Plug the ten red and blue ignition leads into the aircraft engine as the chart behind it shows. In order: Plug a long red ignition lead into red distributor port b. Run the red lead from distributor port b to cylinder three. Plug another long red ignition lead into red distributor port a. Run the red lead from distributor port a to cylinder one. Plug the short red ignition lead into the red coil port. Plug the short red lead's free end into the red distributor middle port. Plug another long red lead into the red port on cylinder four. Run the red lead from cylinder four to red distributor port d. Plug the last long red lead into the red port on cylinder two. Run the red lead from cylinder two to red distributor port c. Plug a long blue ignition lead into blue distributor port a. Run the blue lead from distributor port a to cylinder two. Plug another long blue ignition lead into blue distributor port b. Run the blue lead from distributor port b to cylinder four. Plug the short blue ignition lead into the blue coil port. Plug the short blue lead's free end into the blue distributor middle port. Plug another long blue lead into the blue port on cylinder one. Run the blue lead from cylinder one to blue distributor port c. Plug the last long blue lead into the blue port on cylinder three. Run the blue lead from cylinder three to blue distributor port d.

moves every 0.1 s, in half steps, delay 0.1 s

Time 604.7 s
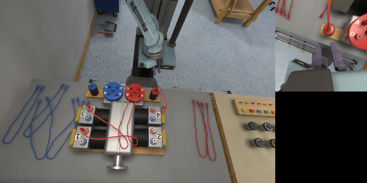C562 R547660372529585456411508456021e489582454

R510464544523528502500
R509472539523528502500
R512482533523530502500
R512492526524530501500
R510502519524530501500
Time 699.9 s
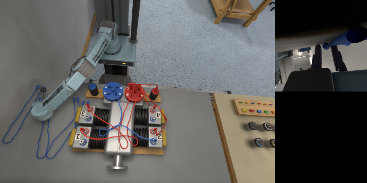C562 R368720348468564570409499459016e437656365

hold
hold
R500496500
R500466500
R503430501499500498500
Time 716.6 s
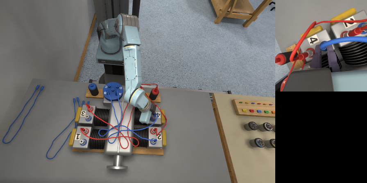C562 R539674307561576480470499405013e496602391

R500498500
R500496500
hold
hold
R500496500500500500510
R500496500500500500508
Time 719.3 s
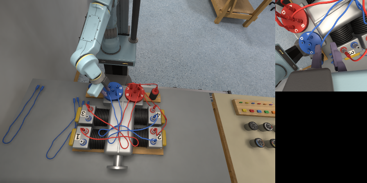C562 R472651331535593488463502407021e473577412

R400532534508502516500
R406544532507504514500e486506490
R413560531506504517500
R425572527505504516500
R433584525507504514500
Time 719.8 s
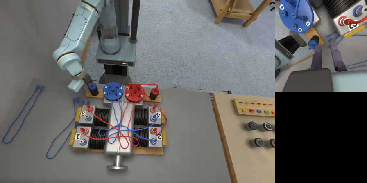C562 R446661340520598493460501408021e467577411

R442588521506502513500
R450594518504502514500e496534453
R453594516503502512500e496538450
R454596518505502511500
R455596515505502511500
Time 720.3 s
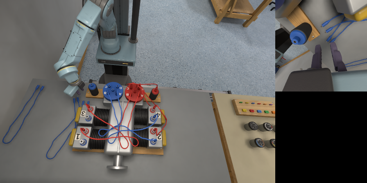C562 R431685346508600497458501409021e465585400

R461590513502502511500
R470586512503502508500
R483574506502502506500e488544460
R494560502e494536468
R500532500
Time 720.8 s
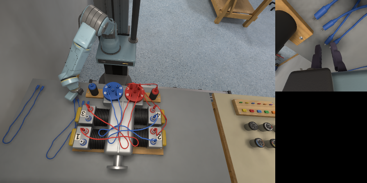C562 R421709349500600501456501410021e460597387

hold
R500500500
hold
R498500501501500502525
R497504502507500514500
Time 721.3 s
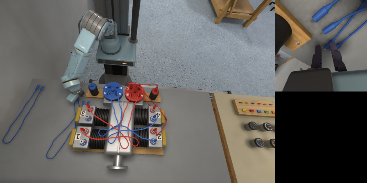C562 R421713349500600500456500410021e459600385

R494506502514502525500
R494508502517502530500
R491508504516502532500
R493508504516502532500
R494508502515502531500
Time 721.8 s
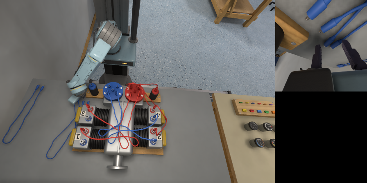C562 R419715350476596513454500411046e475607380

R492512503514500529500
R492518503513500523500
R494522502e529544486
R496522501502500503500e510528489
R498514501
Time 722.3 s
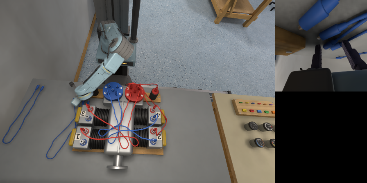C562 R417719351459588522453500411046e490622375

hold
hold
R499508503
hold
R499508503502502496472
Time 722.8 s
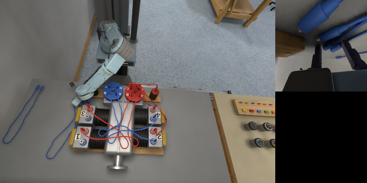C562 R417720350457588521454499411046e491623375

R501506502502514496500
R501504502503528498500
R499500503503536498500
R501496502501538497500
R502496499499538498497
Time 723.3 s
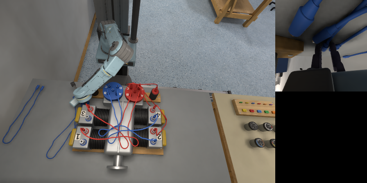C562 R417720351464588530437500423018e490626374

R503498498500538500500
R501498497502538499500e488524489
R501498497502538499500
R501500497500538500500
R501500497500538500500
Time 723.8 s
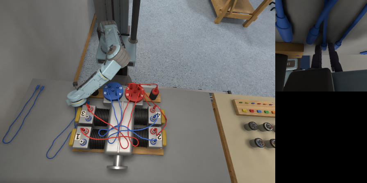C562 R418719350477588541413500450016e486631371

R501502497500538500503
R499500496500536500503
R501500497502538499500
R499500498502538499500
R501502497502536499500e477516491
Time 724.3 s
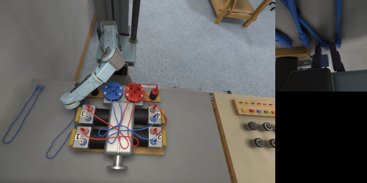C562 R418719349493588547401500484019e479634368

R501500497504536499500
R499500496504538499500
R498500497504538499500
R498500497504538499500
R499500496503536498497e475514495
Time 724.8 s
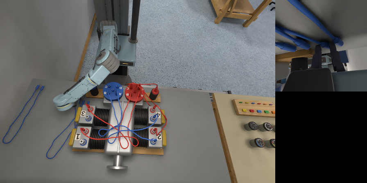C562 R418719348510586550402500519019e472638366

R498502497505536497500
R498502497508536497500
R498504497511536495500
R498504497512534492500
R496506498514532488500
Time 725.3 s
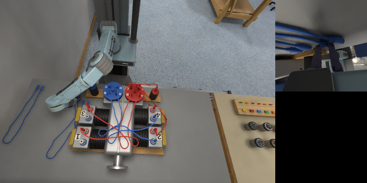C562 R418719347529582549414500551017e463641365

R496506498518528488500
R495508496522516483500
R495510496525506479500
R496508498518502484500
hold
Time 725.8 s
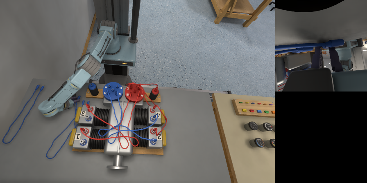C562 R417719346549566557424499565016e447647365

hold
hold
R502504511499498498505
R503504519
R504504517
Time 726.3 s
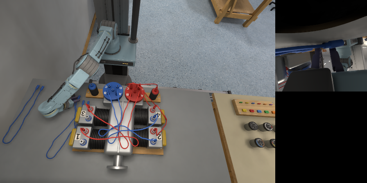C562 R417719347550564559424500565020e444647365

hold
hold
R500502500
hold
hold
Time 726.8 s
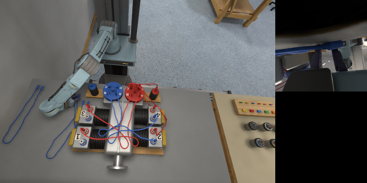C562 R417720349550564559424500565022e446646365

hold
R501472497497494502504e513480501
R501446494495488503500e520458506
R503454491492482505500e529464505
R502484489488476508500
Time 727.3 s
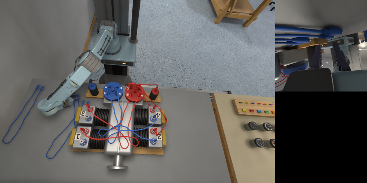C562 R417712348545567559420500560026e448642365

R505500485488474508500
R503502486488474508500
R501504490493484504500
hold
hold
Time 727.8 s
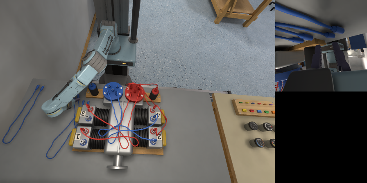C562 R418712345530574560410500543026e456639365

hold
R503508515509490499510
R505516530518478495500
R505524530517478494500
R504528524513484494500
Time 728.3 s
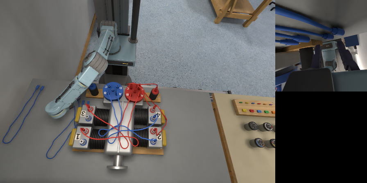C562 R419715349525568569406499534036e457641365

R503526515508492497500
R501524509
R499516503
hold
hold
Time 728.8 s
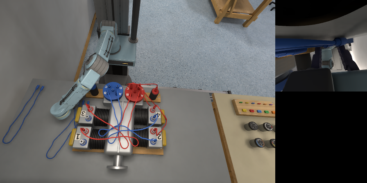C562 R419719352521564574405498530035e457645364

hold
R501504502497502495483
R503500505497506495500
R504502509498508497500
R502506511499508498500
R503508508499506498500
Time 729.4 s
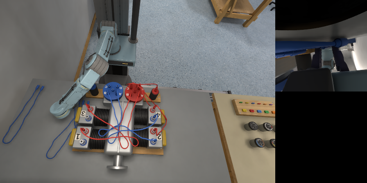C562 R419719353524565572406498533020e457644364

R501506504
R499504503499500498497
R500504500500500500496
R500504500500500500510
hold
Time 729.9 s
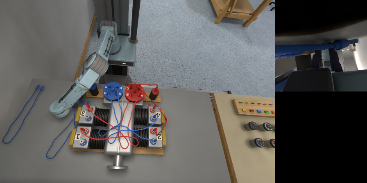C562 R419720354527565572407499535015e457644364

R500504500500500500492
R500504500500500500474
hold
hold
hold
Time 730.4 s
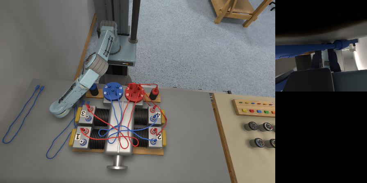C562 R419720354527564572406500535013e457644364

hold
R501482502e508488502
R501446502e513462508
R503418501493498500500e515434516
R506414501482492498500e524414525
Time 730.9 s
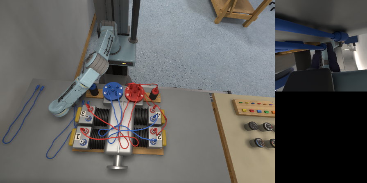C562 R420715354527565571406500535013e458640365

R508424502473486496500e531412530
R511438502469484496500
R511450502466482496500
R511454502466482496500
R511458502466484496500
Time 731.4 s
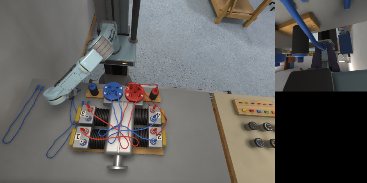C562 R422696355522580557403510523013e466618373

R511464502468484495500
R513468501468484495500e523442542
R516470502466482496500
R517476504466482496500
R518478505466484496500
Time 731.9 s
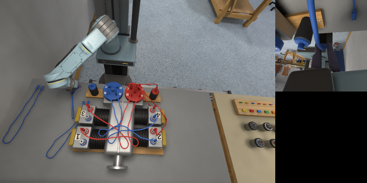C562 R425686355519593533402519502013e472601384

R518480505466484496500
R519484504466484496500
R518486505466484496500
R519488504466484496500e497460547
R522490505466484496500
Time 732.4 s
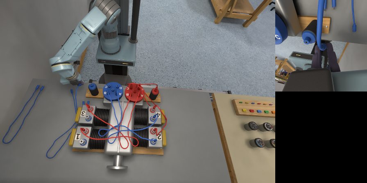C562 R430681357520598505404521480013e472587398

R522490505466482496500
R519490507468484495500
R520492506466484496500
R523492506466482496500
R522492507466484496500
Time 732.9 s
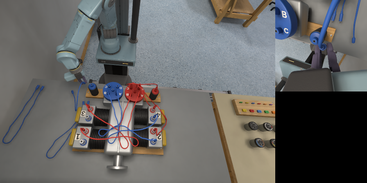C562 R436679358526594478410515460013e468577411

R522492507468484495500
R523492506466482496500
R523498506466484496500e480494513
R520510506470486494500e483502496
R515512505478488495500
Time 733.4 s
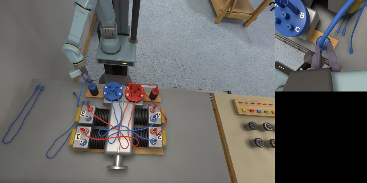C562 R442677360535582455418504443013e461572419

hold
hold
hold
hold
hold
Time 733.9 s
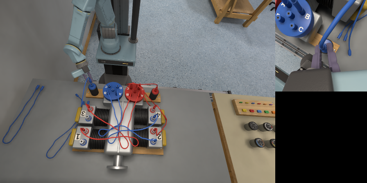C562 R444679360539577449421500439013e459573418

hold
hold
hold
hold
hold
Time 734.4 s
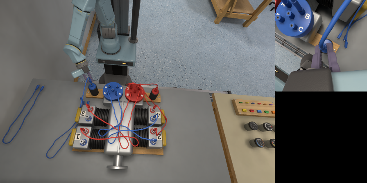C562 R444679361539577449421500439013e459573418

hold
hold
hold
hold
hold
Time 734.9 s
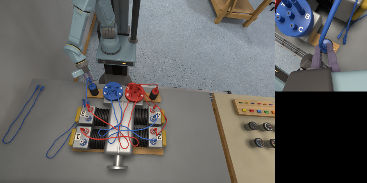C562 R444679361539577450421500439013e459573418

hold
hold
R498506501499500498500
R498512501499500496500
R497520499499500496500
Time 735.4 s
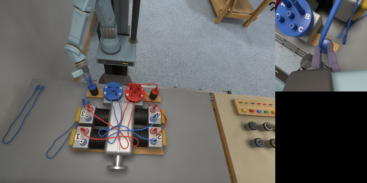C562 R444679361539577449421500439013e459573418

R500524500
R500522500
R500518500
R500516500
R500520500
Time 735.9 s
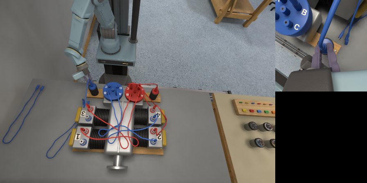C562 R444685361541576449421501439013e457576412

R500520500
R500520500
hold
hold
R500506500
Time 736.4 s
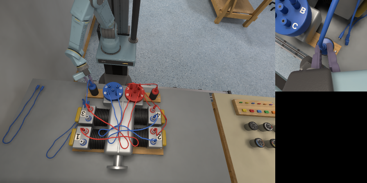C562 R444686361541575448421501439013e457577410

R500500500
R500498500
hold
hold
R500498500500500500510
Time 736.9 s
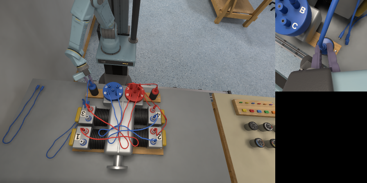C562 R444686361541576449421501439013e457577411

R500498500500500500508
hold
hold
R501500502
R502500503
R498482511498500501500
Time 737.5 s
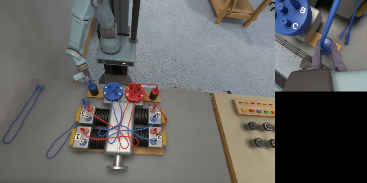C562 R444686361541576449421501439021e457577411

R488450522
R472432535503504501500
R456436546508510502500
R445454550514516503500
R436470556518522505500
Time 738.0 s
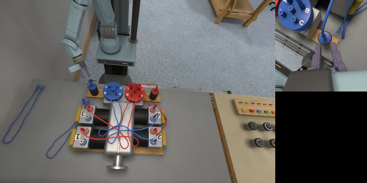C562 R438674368538577449419502442021e456569426

R433482555522526507500
R432488556522528507500
R431490552522528507500
R433492544522528507500
R437498532522528507500e506502491
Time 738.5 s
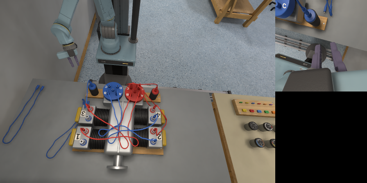C562 R420668383522587457407505463021e455565439

R441504519523528509500
R445514500523526509500
R446522480522526507500
R453528464523526506500
R458528454522528507500
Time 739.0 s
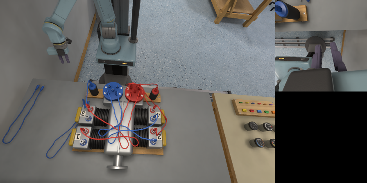C562 R405670385506596471401503489021e456568429

R470522462516520506500
R485512481507510503500
hold
hold
hold
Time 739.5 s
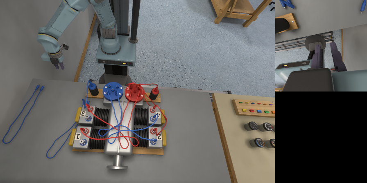C562 R398675378499598482400500504021e458576413

R512518482504484499500
R525536465506470498500
R528546455509466499500
R526544459509466499500
R528544458506466498500e502532456
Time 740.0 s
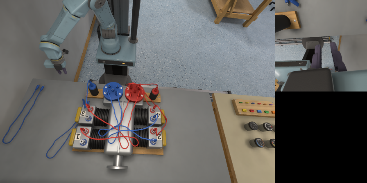C562 R402681372503599487401501487021e458579407

R529546457506466498500e502532456
R529546460507466500500e502532458
R524544460507466500500
R526544459509466499500
R528544458508466497500
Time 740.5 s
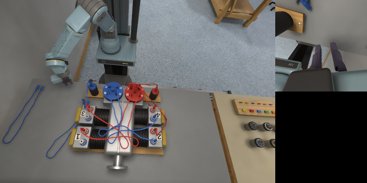C562 R410693361506600495410504456021e458588396

R533548459506466498500
R537550462506470498500
R544550469504480499500
R543544479503490501500e525528476
R528524491e520516487
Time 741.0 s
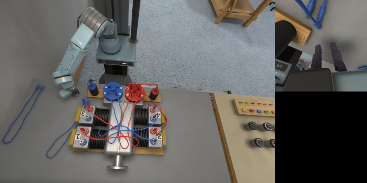C562 R419707351508600504426509433021e460598386

Re508506495
R500500500
R500500500
R502502499
R507514493499496498500
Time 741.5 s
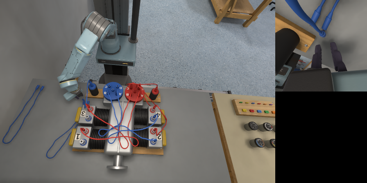C562 R423710349508600505427509432021e462600384

R515530486499494498500
R516536485499496498500
R514530488
R508516495
R503506498
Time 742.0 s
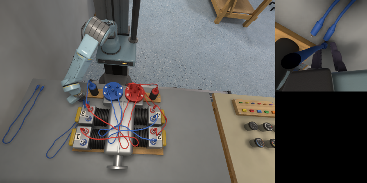C562 R426716347509600504429509430021e462605381

hold
hold
R500500500500498500479
hold
hold
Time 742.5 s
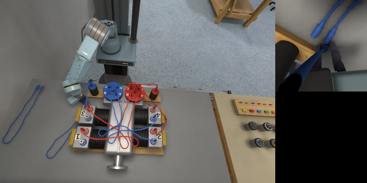C562 R427717346509600504430509429016e462605381

hold
R497494499
R489462502498502501500
R482428505498504501500e505458533
R478410517493512500500e502444547
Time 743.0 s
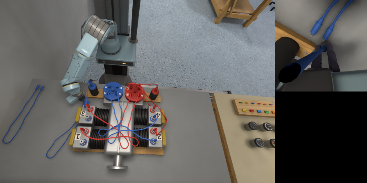C562 R425712346508600503429508430013e462603382

R476410525487520499500e496434560
R474420534482526498500e492434565
R475426535482530498500
R482430535482530498500
R490434535480530499500
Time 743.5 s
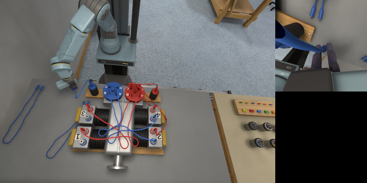C562 R419689354509599487415501447013e461586398

R503442534480530499500
R515446533479530497500
R527452530479530497500
R537458528480532499500
R550464525480532499500
